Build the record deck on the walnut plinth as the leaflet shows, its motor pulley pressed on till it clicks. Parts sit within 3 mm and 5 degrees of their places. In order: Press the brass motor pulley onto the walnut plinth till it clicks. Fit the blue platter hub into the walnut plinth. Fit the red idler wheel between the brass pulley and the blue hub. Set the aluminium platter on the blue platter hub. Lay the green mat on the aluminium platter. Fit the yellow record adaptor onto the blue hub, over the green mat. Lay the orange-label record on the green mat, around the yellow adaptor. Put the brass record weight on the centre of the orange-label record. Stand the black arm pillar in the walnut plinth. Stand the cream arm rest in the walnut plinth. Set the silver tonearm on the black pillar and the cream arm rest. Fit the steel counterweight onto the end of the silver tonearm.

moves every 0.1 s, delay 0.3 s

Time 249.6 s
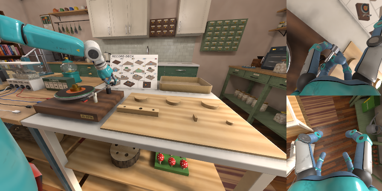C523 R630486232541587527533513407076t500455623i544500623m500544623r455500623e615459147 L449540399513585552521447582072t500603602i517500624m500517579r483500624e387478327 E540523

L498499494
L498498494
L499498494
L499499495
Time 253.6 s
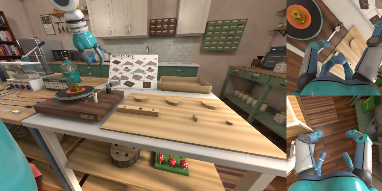C523 R630486232541587527533513407076t500455623i544500623m500544623r455500623e615459147 L445508366505590544523456587072t500603602i524500624m500517579r476500624e389428306 E540523

hold
hold
hold
hold
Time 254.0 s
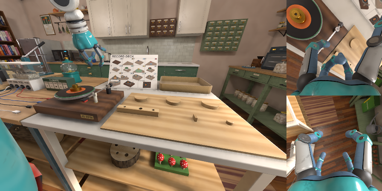C523 R630486232541587527533513407076t500455623i544500623m500544623r455500623e615459147 L445508366505590544523456587072t500603602i524500624m500517579r476500624e389428306 E540523

done
